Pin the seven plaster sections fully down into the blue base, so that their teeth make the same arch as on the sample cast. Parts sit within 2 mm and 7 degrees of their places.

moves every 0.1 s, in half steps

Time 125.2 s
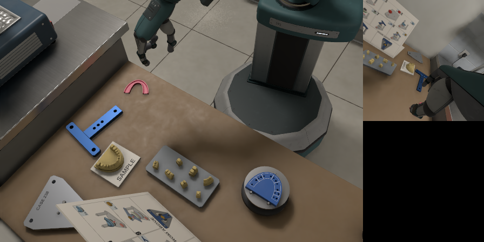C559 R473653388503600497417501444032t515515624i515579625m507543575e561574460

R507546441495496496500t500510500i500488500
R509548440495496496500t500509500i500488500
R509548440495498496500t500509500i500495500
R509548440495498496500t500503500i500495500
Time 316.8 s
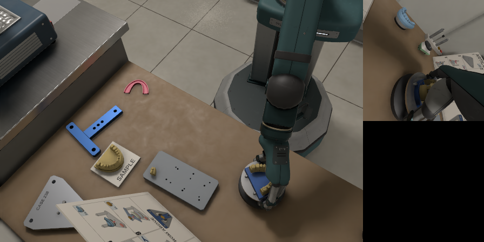C559 R530691320467594496513500401093t519490623i520603625m506592627e560590420

R506504501498484514500t491531502
R506504498499490508500
hold
hold
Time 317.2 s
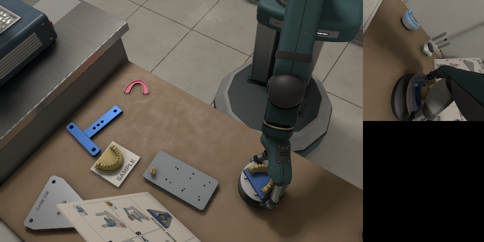C559 R530691321463593494517500402094t515489623i519603625m506592627e560589420

hold
hold
hold
Rt500530503i502474504m498486498
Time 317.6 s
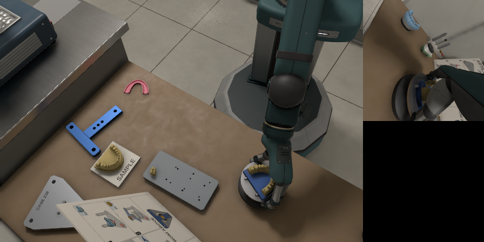C559 R530691320463593493518500402094t511489623i520603625m506592626e561589420

hold
R500500500500500500500
Rt502531503
hold
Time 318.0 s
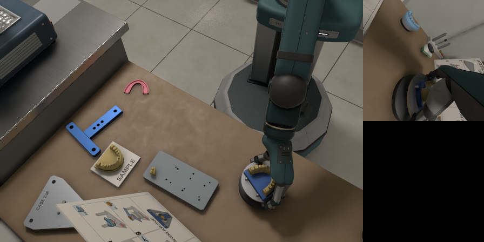C559 R531691320464593494518500402094t510488622i520601625m505592626e561589420

Rt505531503
Rt503522503i501483503m498490498
R494502502500498503500t501506502i501495502m499497500
Rt499499500i500501500m500501500
Rt499497499i500501499m500503500
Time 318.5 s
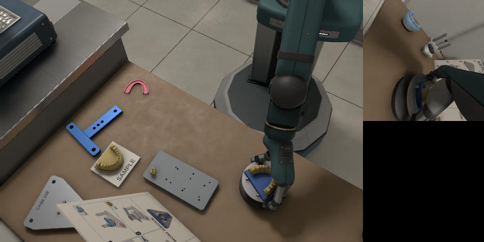C559 R531691320463593493519500402096t511484621i520605624m505594627e561589420

R494502502t500498499i500502499m500507500
R492502503t502491495i501515490m500523493
Rt503487492i501517488m499520493
Rt501492495i502515489m499516493
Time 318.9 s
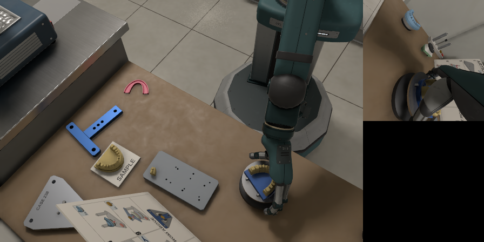C559 R530692320463593493518500402096t512476617i520616618m505612622e561589420

Rt505499499i501502499m499505497
Rt504501502i500496504
Rt502502501
Rt499502500i500497502
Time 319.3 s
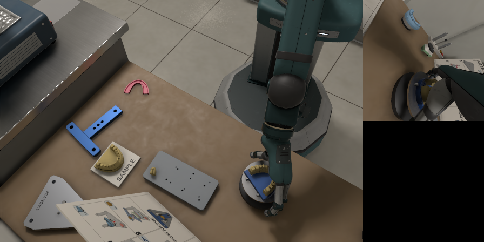C559 R530692320463593493518500402096t516475617i521618617m504617619e560589420

R502500499
hold
hold
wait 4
R501498502499504496500
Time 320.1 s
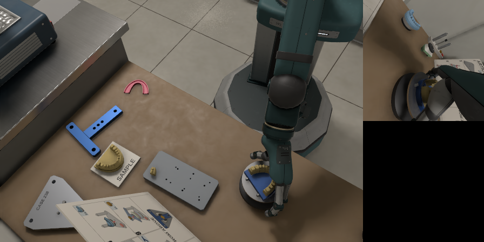C559 R530692320463593493518500402096t515476617i521617618m504617619e560589420

R500498503500510490500
R498498501501518484500
R497500500502524479500
R497498500501528477500
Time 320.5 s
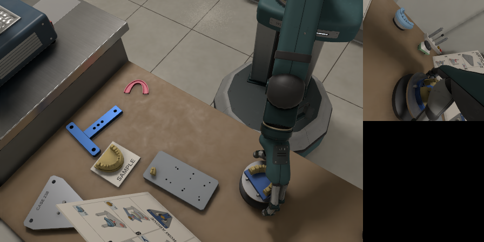C559 R530691321472596498506500400096t515476617i521617618m504617619e560590420

R498498501501528477500
R498498501498530477500
R498500501497530478500
R498500501497530478500
